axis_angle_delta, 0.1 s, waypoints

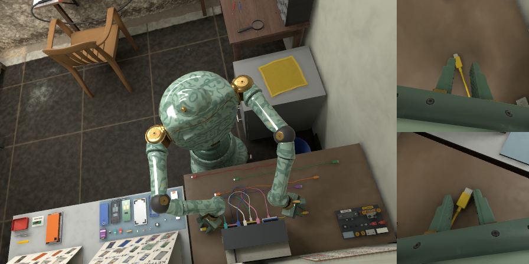R 520 -288 16, 18 -61 -77, -96 -29 0, 34. L 698 183 49, 50 41 -76, 64 -77 0, 25. Base. Camera 727 -106 1577, -41 3 -91, 48 86 -18

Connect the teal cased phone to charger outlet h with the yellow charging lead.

right position: 0.0 0.0 -0.2; rotation: 0.38 0.88 0.28 0.3; gripper: 0.0
left position: -0.2 -0.4 -0.1; rotation: 0.00 0.01 -1.00 3.8
base: 0.0 0.0 0.0
